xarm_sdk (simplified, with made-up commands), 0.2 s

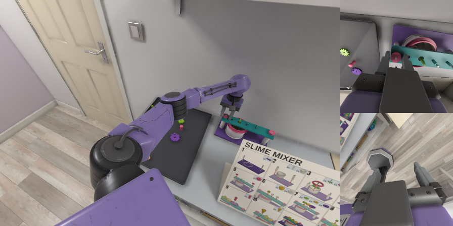R 348 -376 304, 0 0 -100, 0 -100 0, 94. L 647 372 117, 0 0 -100, 44 -90 0, 35. Base. Head 58 46. Camera 93 68 712, 37 59 -72, 85 -53 0
right.set_servo_cartesian([347.6, -376.1, 304.5, -180.0, 0.0, 0.0])
right.set_gripper_position(850)
left.set_servo_cartesian([646.6, 372.3, 117.3, -179.9, 0.2, 26.2])
left.set_gripper_position(320)
base.move(0.0, 0.0, 0.0)
head.move(58.0, 46.3)

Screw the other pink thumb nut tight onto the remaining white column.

right.set_servo_cartesian([347.6, -376.0, 304.7, -180.0, 0.0, 0.0])
left.set_servo_cartesian([646.4, 372.9, 117.5, -179.9, 0.2, 60.2])
base.move(-0.1, 0.0, 0.0)
head.move(57.9, 46.3)
